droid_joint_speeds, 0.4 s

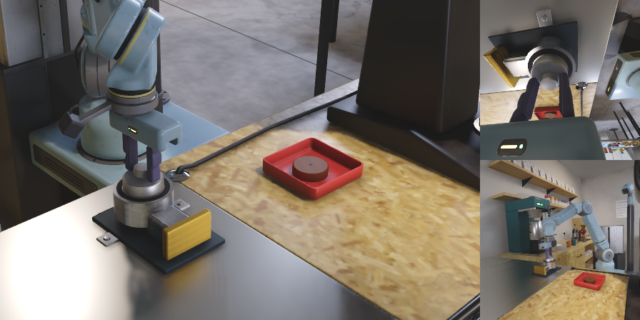R joints 44 20 15 97 -27 75 -141, 461 -262 1017, -1 -1 -100, -100 -6 1, 34. Torso joints 441. Camera 1244 -851 1597, -60 62 -51, 70 71 3

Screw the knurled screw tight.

[0.04, 0.02, 0.04, -0.02, -0.02, 0.03, -0.32, 0.52, 0.000]
